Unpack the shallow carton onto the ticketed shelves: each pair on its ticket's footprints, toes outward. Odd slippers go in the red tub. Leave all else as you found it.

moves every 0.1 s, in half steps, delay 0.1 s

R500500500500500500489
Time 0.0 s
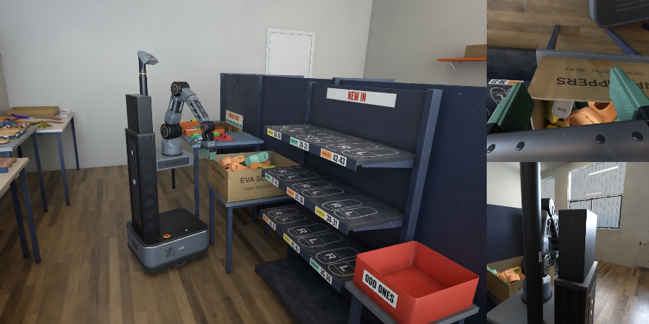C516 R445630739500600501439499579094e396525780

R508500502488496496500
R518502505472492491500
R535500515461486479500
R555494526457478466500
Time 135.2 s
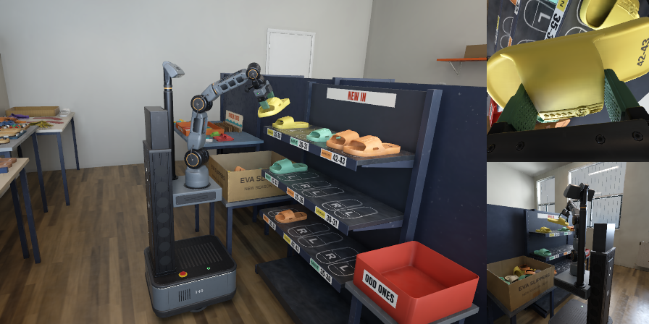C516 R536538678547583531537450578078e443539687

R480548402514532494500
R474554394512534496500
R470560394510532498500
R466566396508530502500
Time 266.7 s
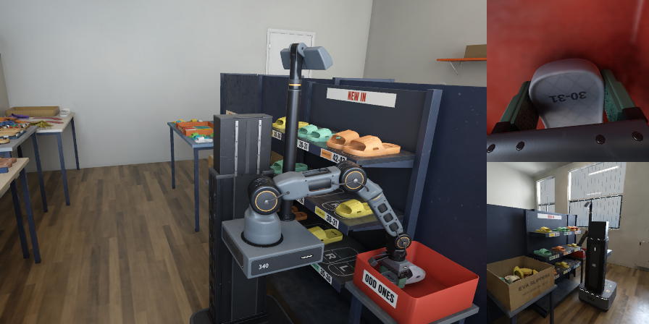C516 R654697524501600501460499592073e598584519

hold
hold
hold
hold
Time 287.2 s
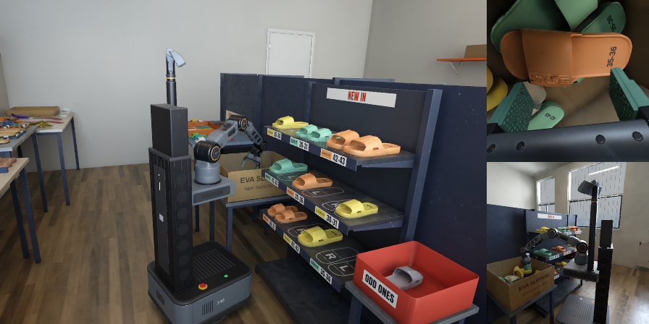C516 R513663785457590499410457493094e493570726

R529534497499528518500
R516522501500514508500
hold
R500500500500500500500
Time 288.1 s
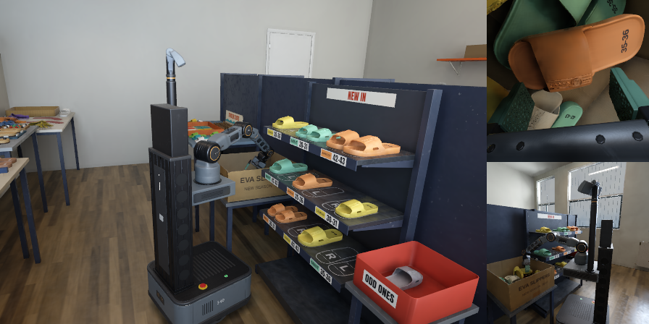C516 R517670784446584506416446509094e500581726

R479532502502498500500
R481528503
R485522503
R492512500
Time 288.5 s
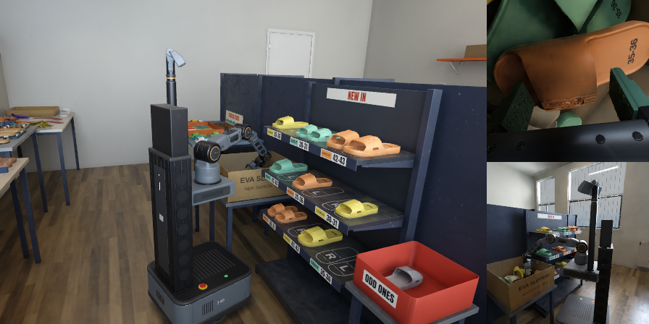C516 R512677785445583507417444507094e500584727

hold
hold
R500500500500500500460
R500500500500500500460
R500500500500500500460
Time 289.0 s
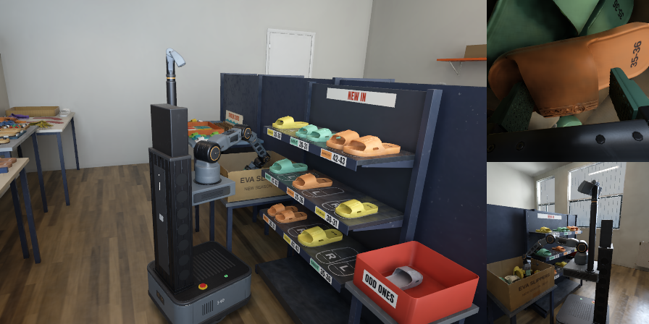C516 R511679785445583507417444507094e499585728

hold
R500500500500500500460
R500500500500500500460
R500500500500500500460
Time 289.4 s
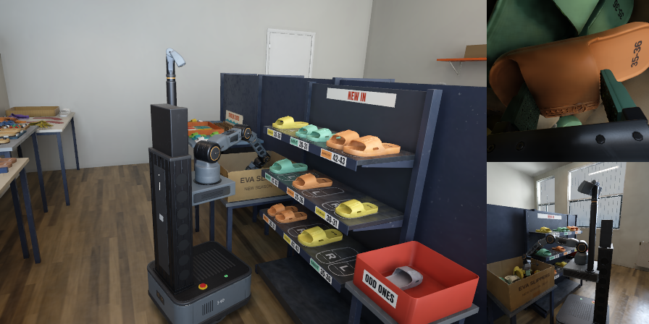C516 R511679785445583507417445507071e499585728

R500500500500500500490
R500496500500500500490
R502476500500500500490
R502454502
R502438502
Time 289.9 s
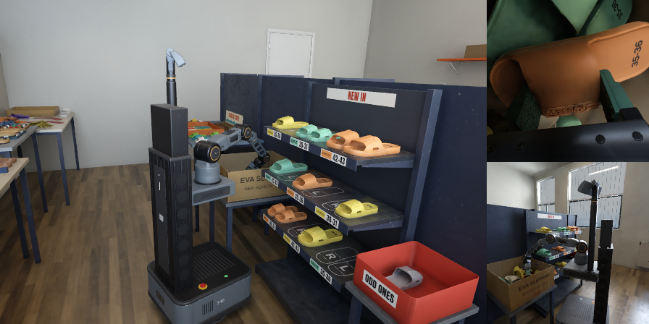C516 R511677785445583507417445507070e499584727

R501434504
R502456502
hold
R500500500
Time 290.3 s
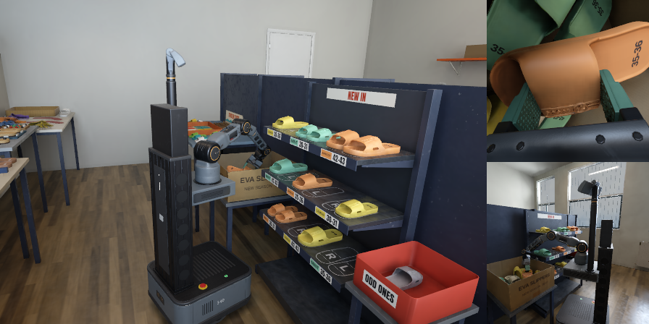C516 R512665785445583507417445507070e498576726

hold
hold
hold
R500470502
R501436504
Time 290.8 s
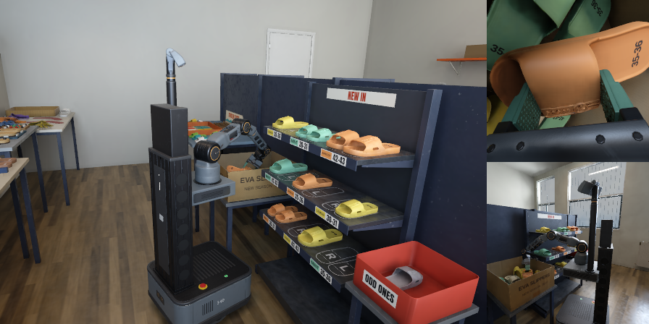C516 R512665785445583507417445507070e498576726

R504406503500502500500
R502390500498504500500
R498378491494508497500
R491374482493512495500
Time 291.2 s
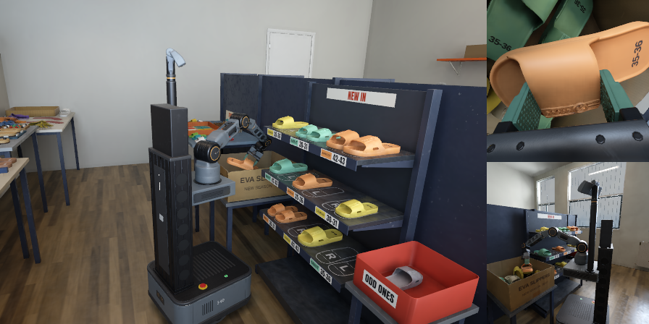C516 R512647786445583508417445509070e495566722

R486380467493516493500
R481390452492520490500
R476406434491526492500
R472420423491530492500
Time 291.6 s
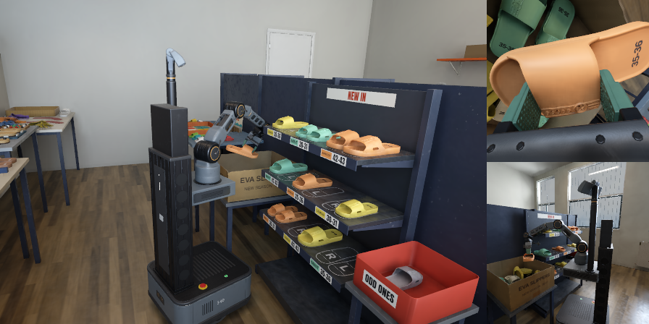C516 R509621779452587509416451522070e487547711

R472432411491532494500
R471442403492534499500
R471454395493536503500
R474464387495538507500
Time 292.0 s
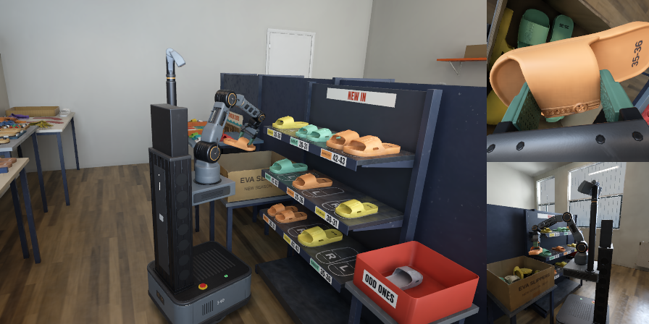C516 R503606761458590515422456544070e475531692

R485476383494542509500
R500488382492546511500
R518500383492548511500
R532510384492550509500
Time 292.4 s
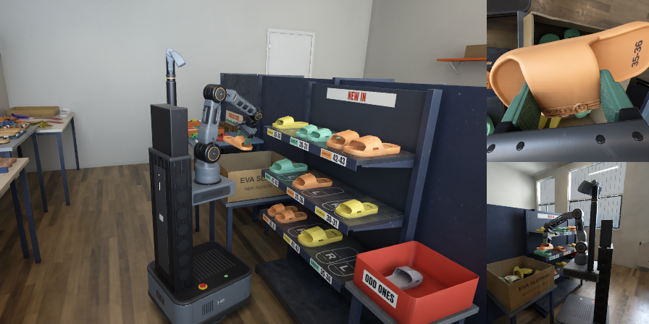C516 R500601736459588524442455568070e461524673

R540516385492550509500
R540520385490550508500
R541522388490550508500
R541524388491550506500
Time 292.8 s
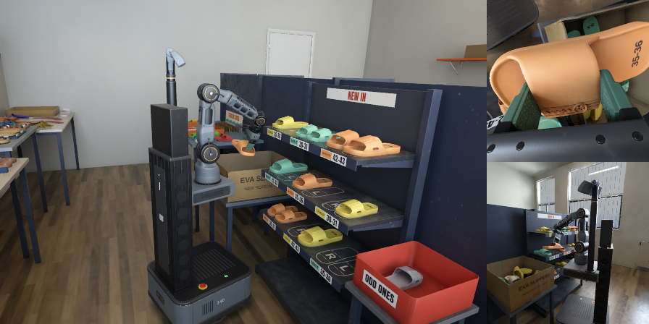C516 R507603712465587534474456586070e454523666

R540526385489550504500
R538526383489548504500
R537526381489548502500
R537526381489548502500
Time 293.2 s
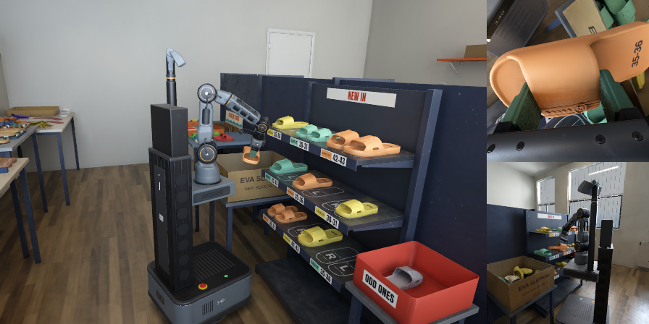C516 R515608688475588539509462592070e454523666

R531524378490546500500
R530524375491546496500
R528524373493548495500
R528524373493548493500
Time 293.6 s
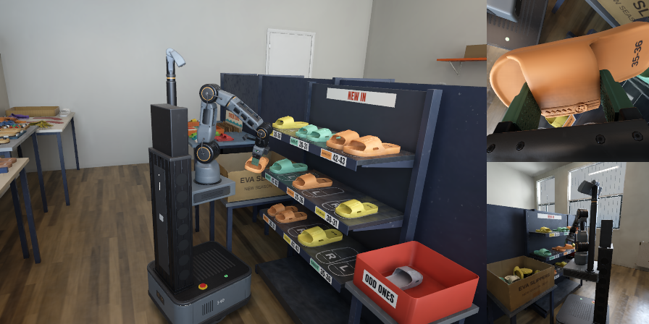C516 R522613662489591540540467585070e459523664

R528524371492550490500
R528526371490552488500
R535526370491554484500
R540526373491554482500
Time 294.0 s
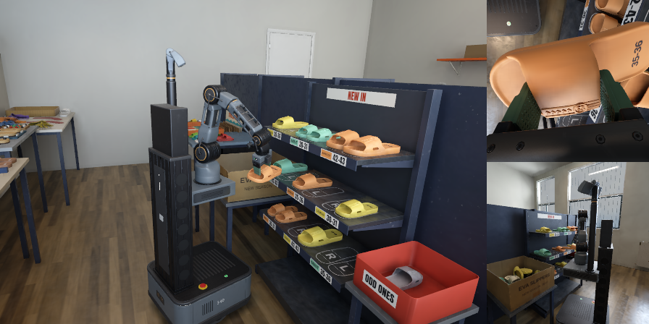C516 R528618635510593536567467567070e466524658

R546528385491552482500
R551530402491548482500
R552526441494532487500
R547520476497516493500
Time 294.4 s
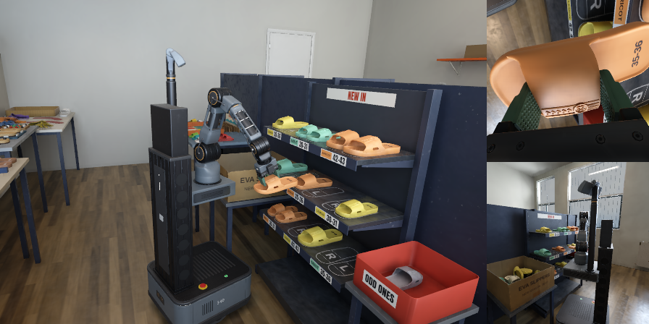C516 R537624611533592522583461540070e472528648

R529512495496506497500
hold
hold
R528504511
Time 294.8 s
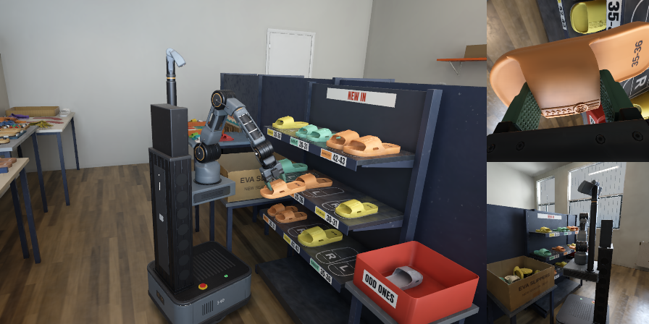C516 R543627608537591518585459534070e476529645

R558508525500500498500
R581512536
R588512539
R588512539500500498500
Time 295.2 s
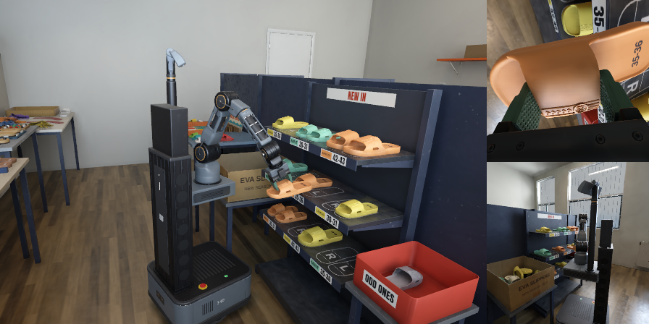C516 R554628613537591518584459534070e482532645

R581512536
R562512528
R545514519500500498500
R530512512
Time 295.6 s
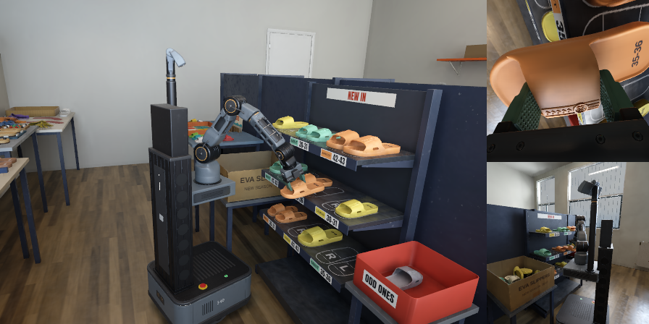C516 R571631620537591518584459534070e492536645

R519510508500500498522
R509504504
hold
hold
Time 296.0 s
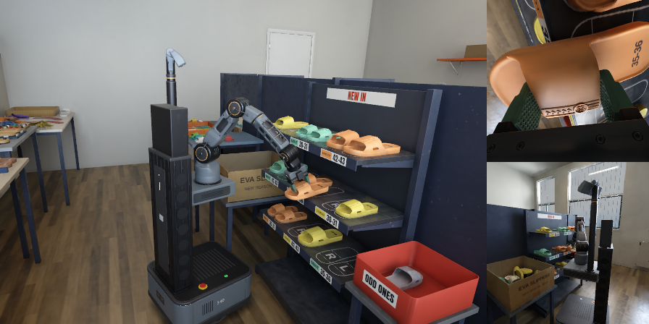C516 R575633622538591518584458534070e495539645

hold
hold
R500500500502500498500
R500494502506500489500
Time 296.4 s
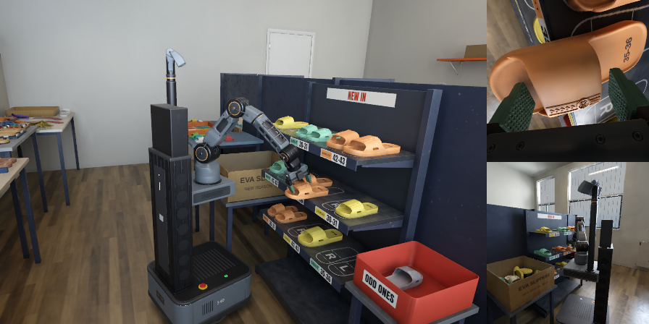C516 R575633622538591518584458534092e495539645

R498486502509500475500
R498478502513500464500
R498474502516500458500
R496474499516500456500
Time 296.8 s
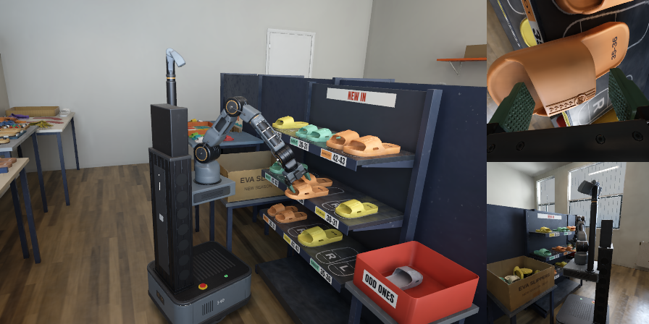C516 R575631623552582524576443531092e492537644

R498474500516502456500
R511480504512502468500
R529488509506500481500
R543496518502500490500
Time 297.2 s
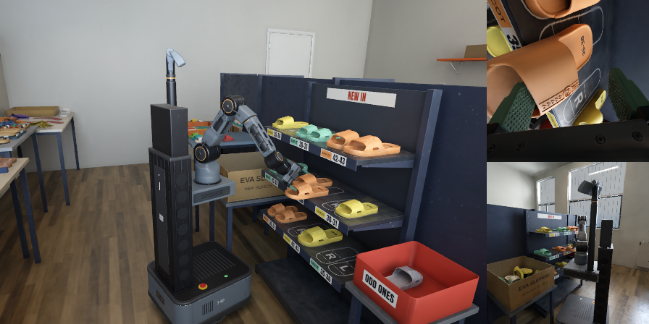C516 R575626623574560531556420522092e489536642

R553498522
R556500525
R557498523
R556498525
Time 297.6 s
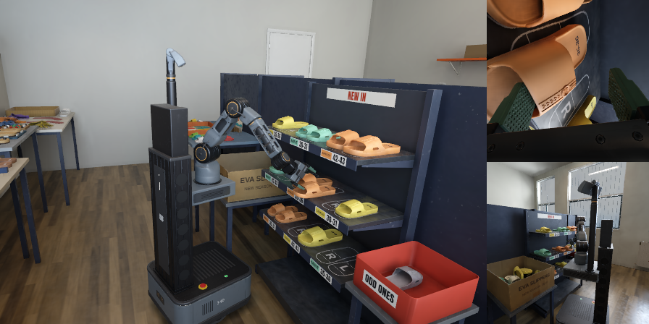C516 R586625627576557531553418522092e494539642

R555498523
R545498519
R532500514
R517498509
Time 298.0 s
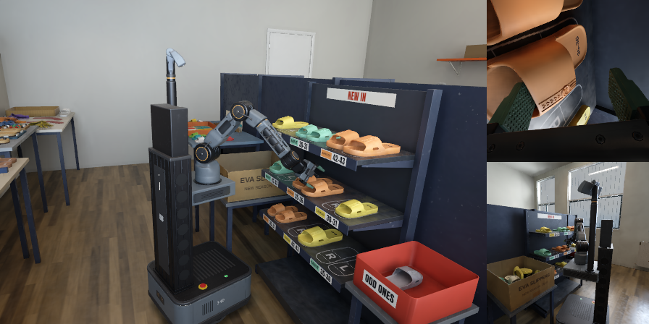C516 R597625632576557531553418522092e500543644

R506500503
hold
hold
hold
R475494491500498500500
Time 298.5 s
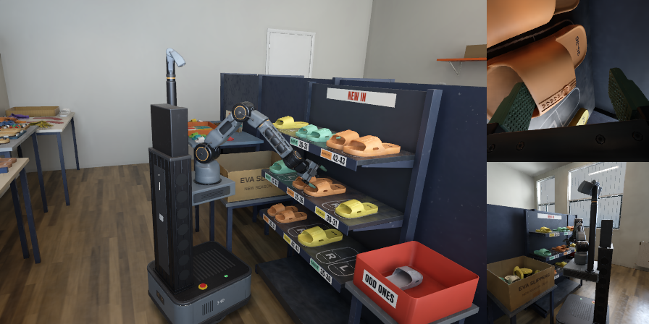C516 R600625633576557531553418522092e502543644

R451488481
R435480469
R427478464
R420476462
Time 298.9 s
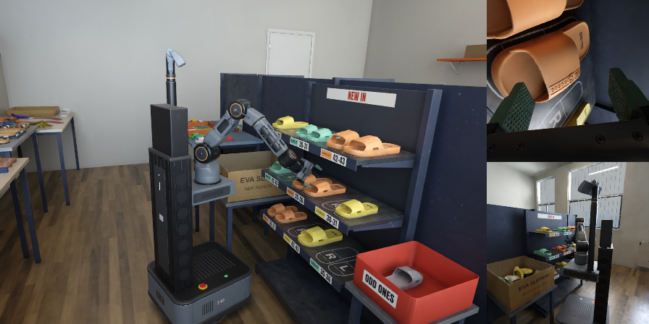C516 R591623629576557532552418522092e496540643

R417476466
R429480475
R446486482
R471492491
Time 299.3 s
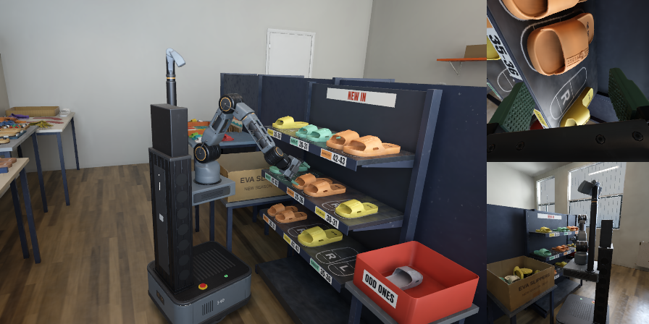C516 R574618622576557532552418522092e485533643

R491498496
hold
R500500500
R500500500
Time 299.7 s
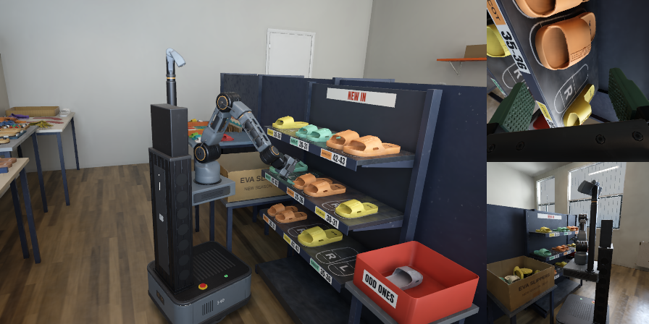C516 R570617621576557532552418522092e482532644

R500510500e500510500
R500526500e500526500
R500542500e502540498
R500550500e505544497
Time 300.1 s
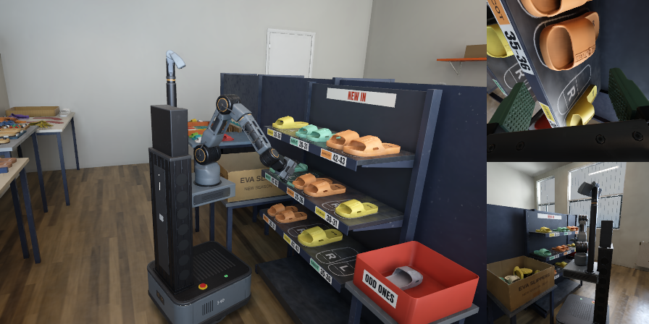C516 R570621621576557532552418522092e483535643

R500548500e505544497
R500542500e500540500
R500532500e495538503
R500516500e493526505
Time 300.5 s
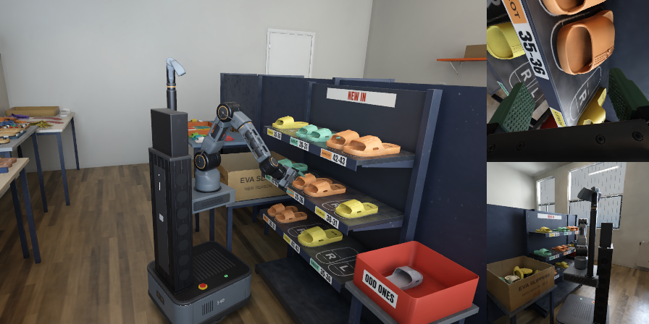C516 R570631621576557532552418522092e483544643

hold
hold
hold
hold
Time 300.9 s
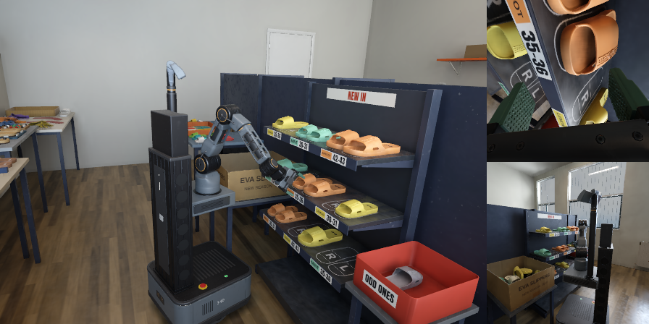C516 R570632621576557532552418522092e482547644

R489496528497488504500
R477492557492476509500
R464490581488466510500
R454490595486458512500
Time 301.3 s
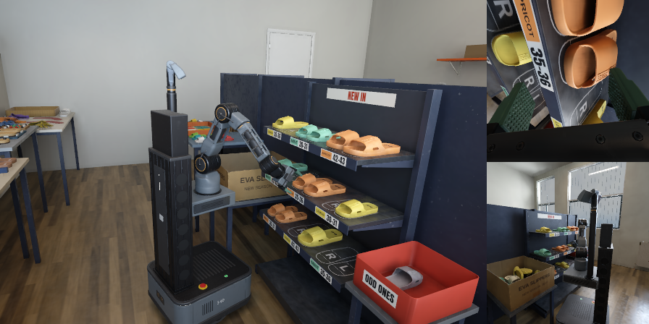C516 R567630629570561538552421531092e481546646

R443488607481450513500
R438488613479444514500
R436490612477440512500
R436494612478438508500
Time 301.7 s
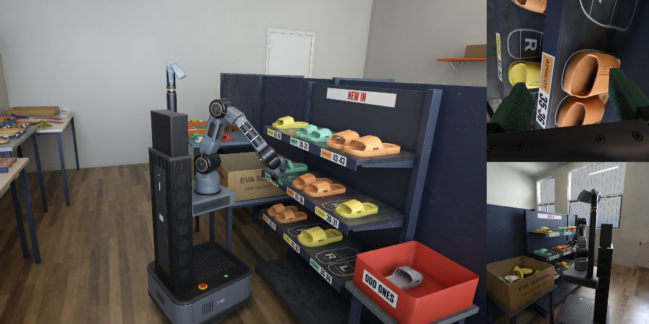C516 R555628652546573551542432560092e473541656

R438494612480438506500
R440494611483438505500
R440494611487438504500
R438496612489440502500
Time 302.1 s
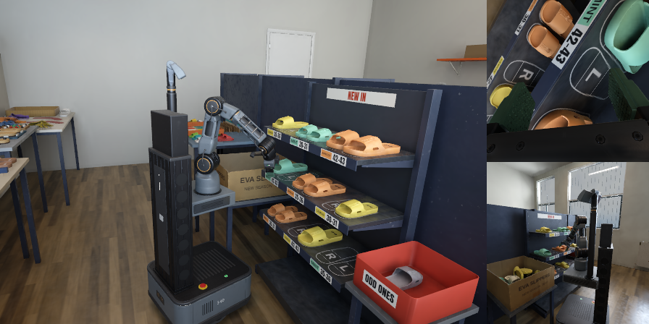C516 R542627675519582554511443582092e464539663

R435496610492444500500
R431496607494446499500
R427496604494446499500
R428496600494446499500
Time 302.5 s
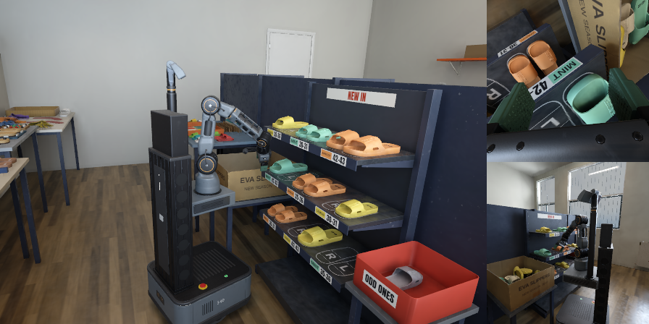C516 R527626698497585552476449583092e458538666

R427496598494444497500
R429496597495444495500
R431494597495444493500
R435494596498442491500
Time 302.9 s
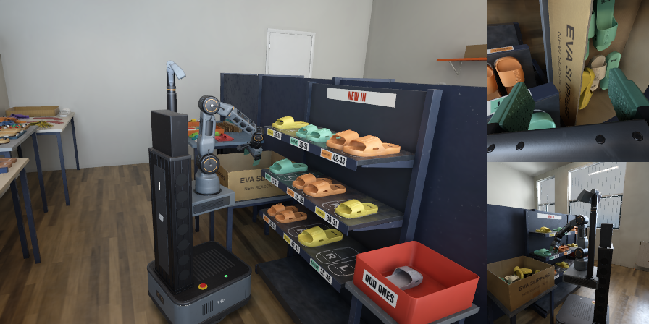C516 R512625719480588542443455569092e456538667

R437494598500440490500
R440494601502440490500
R453494607504438491500
R469498612506436489500
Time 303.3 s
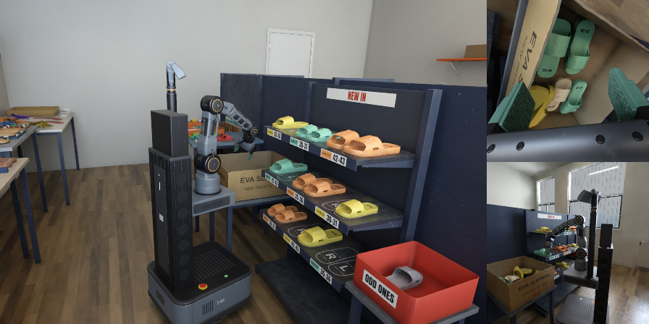C516 R499624740471591530416461537092e459539671

R484506615510438492500
R495510613509440494500
R504518609509442496500
R508526607509446496500
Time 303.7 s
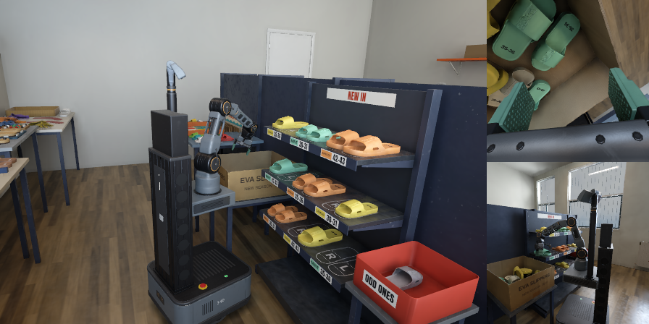C516 R496625763465591520406466494092e469543688

R511540602509450498500
R515552594507452497500
R515572584505458497500
R513594572503466496500
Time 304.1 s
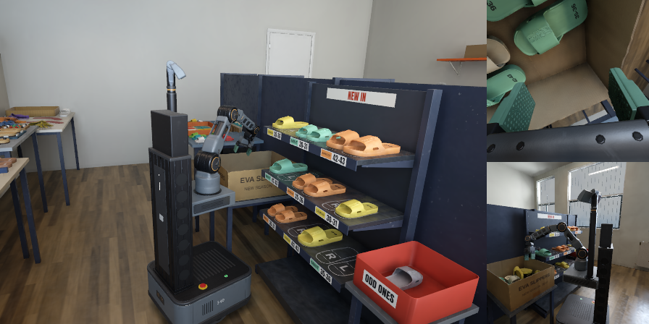C516 R499634784461592511415469458092e478555708

R508614552502476498500
R502626533502484498500
R497624518502490498500
R493614507502494498500
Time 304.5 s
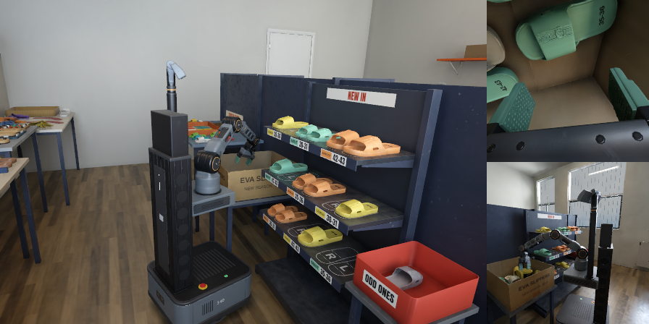C516 R500659794461592505422470444092e484573724

R490590500
R486566499
R490534500
R496512499
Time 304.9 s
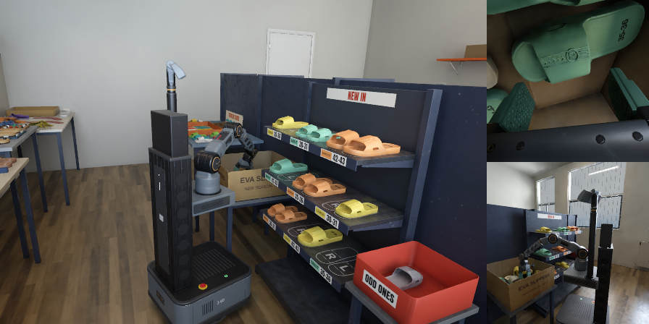C516 R497676794462592504423471443092e485582729

hold
hold
R494520501
R488540500498500500500
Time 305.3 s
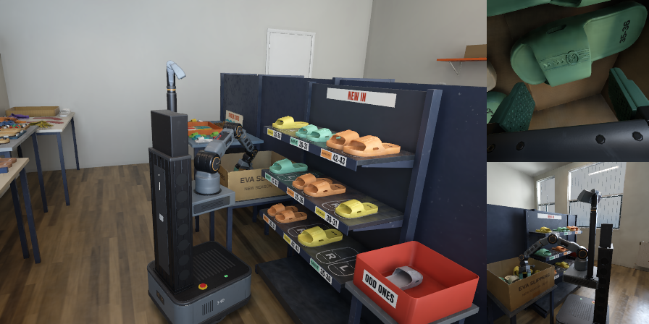C516 R497677794462592505423471443092e485583729

R484544499
R486536499
R488532500
R490526500
